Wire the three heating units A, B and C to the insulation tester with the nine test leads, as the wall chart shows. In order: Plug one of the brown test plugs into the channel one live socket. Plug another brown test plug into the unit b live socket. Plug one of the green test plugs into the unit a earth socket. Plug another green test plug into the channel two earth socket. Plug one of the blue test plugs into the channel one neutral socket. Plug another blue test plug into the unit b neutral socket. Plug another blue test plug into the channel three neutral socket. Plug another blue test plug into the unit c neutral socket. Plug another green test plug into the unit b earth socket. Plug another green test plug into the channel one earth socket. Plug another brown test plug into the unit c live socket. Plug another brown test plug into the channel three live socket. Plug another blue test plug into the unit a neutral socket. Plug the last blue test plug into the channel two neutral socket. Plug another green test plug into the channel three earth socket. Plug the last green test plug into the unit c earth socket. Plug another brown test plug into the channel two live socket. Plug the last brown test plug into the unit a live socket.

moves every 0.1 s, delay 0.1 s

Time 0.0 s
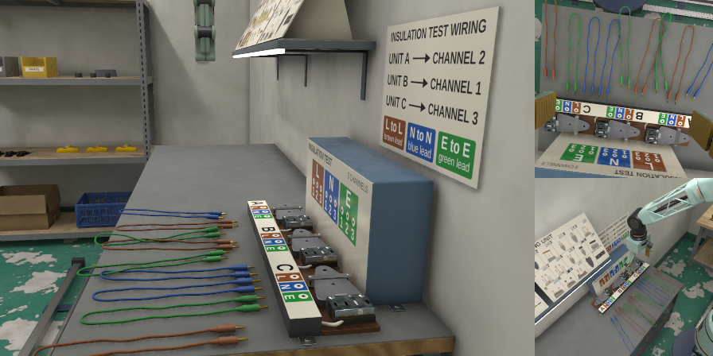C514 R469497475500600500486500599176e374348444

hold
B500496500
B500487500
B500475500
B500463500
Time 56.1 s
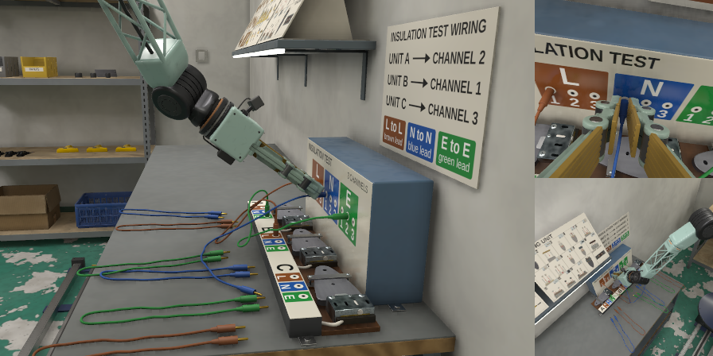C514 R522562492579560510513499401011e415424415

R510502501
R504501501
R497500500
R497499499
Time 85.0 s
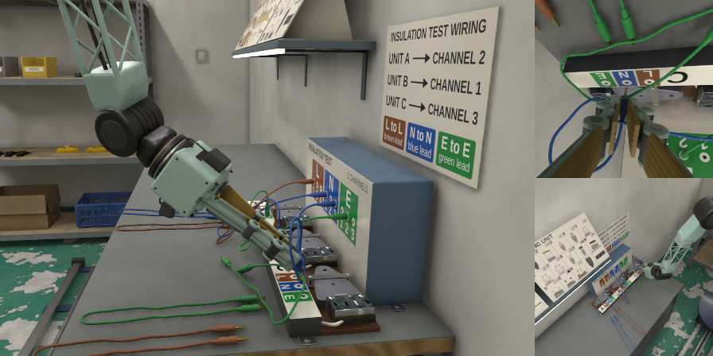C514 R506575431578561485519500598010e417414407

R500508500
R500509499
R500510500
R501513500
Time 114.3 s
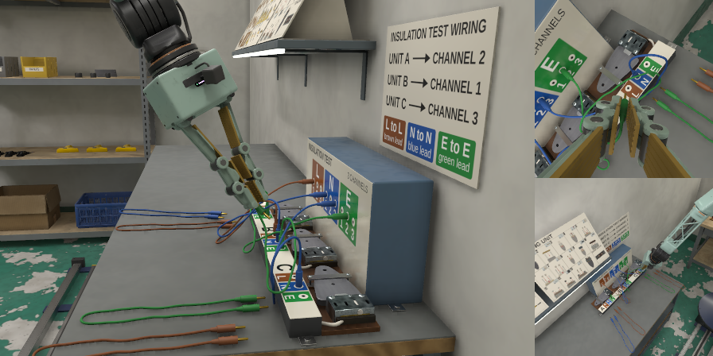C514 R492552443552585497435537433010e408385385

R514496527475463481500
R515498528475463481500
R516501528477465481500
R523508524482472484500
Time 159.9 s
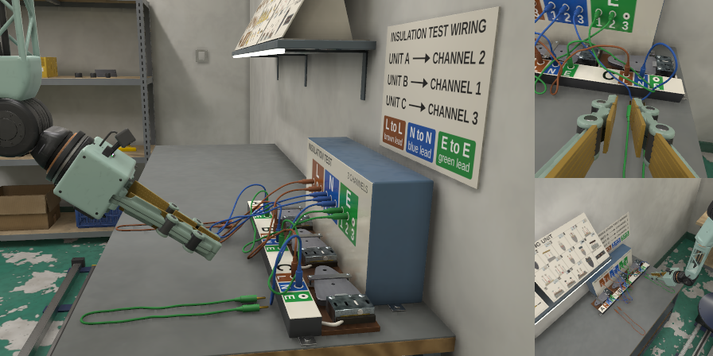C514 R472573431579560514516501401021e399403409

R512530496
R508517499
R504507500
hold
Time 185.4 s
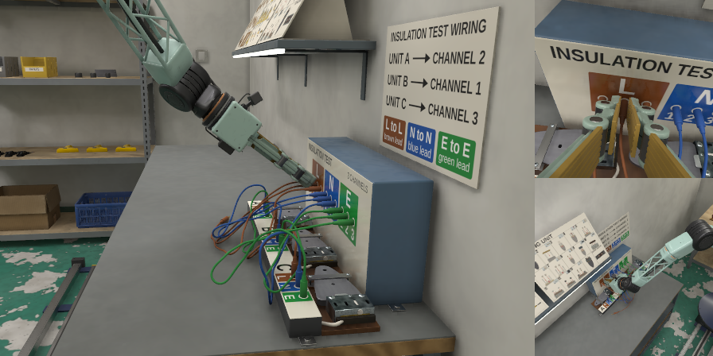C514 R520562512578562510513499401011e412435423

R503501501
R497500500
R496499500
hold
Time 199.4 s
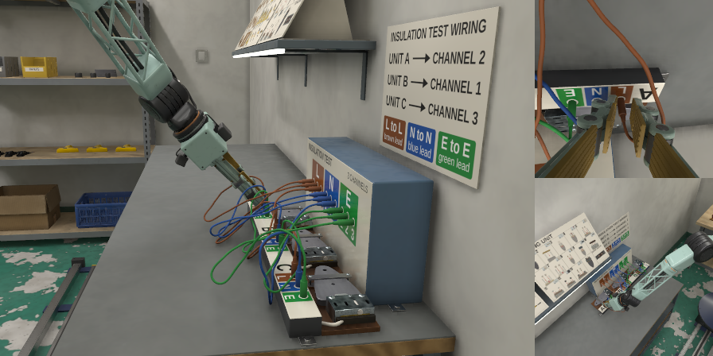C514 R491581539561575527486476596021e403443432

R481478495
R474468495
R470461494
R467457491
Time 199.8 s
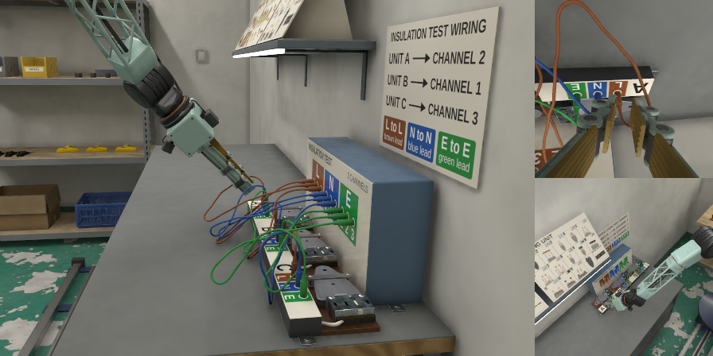C514 R482570537561574528486475596021e398434429

R466459485499501501539
R464464477
R464467471
R463469469
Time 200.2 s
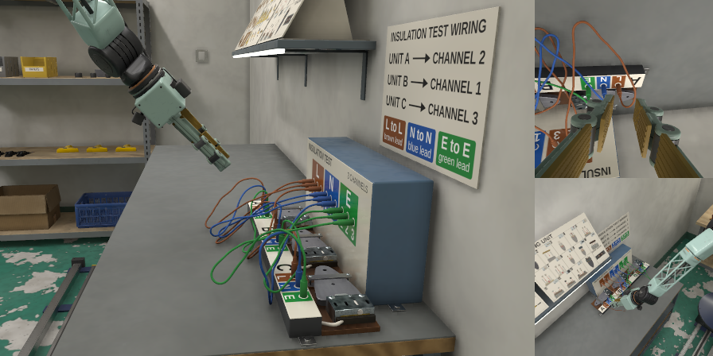C514 R467553529561574529485475596038e388415422

R464470469
R466471471
R471476475
R479482481
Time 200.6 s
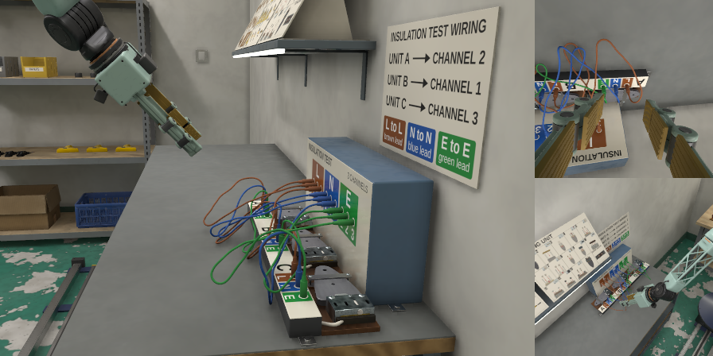C514 R452539517561574529485474595060e378397411

R488490489
R495497496
hold
hold
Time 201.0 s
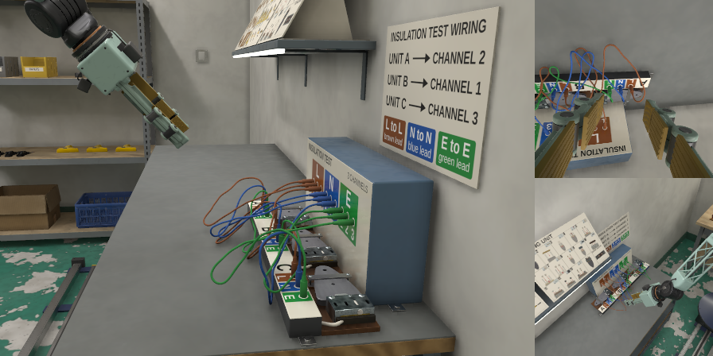C514 R447536512561574528486475596060e374390407

hold
hold
hold
hold
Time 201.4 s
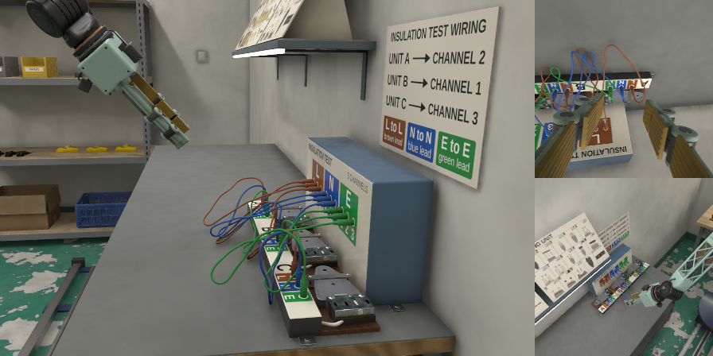C514 R447536512561575527487476596060e374391407

hold
hold
hold
hold
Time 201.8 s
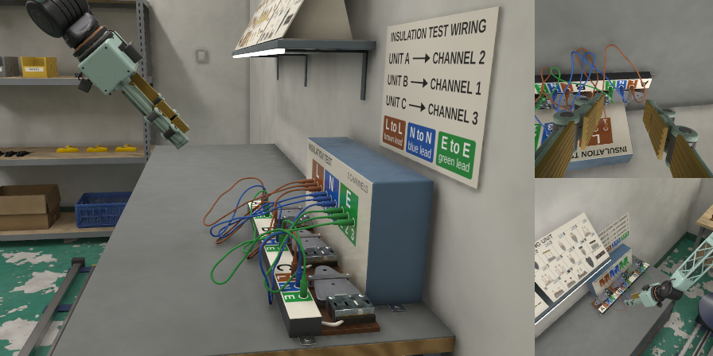C514 R447536512561575527487476596060e374391407

hold
hold
hold
hold
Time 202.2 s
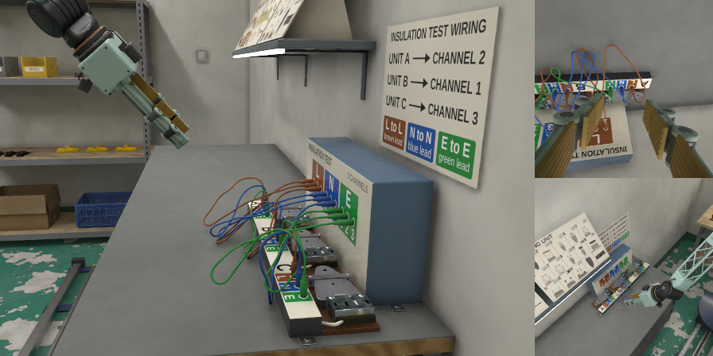C514 R447536512561575527487476596060e374391407

done
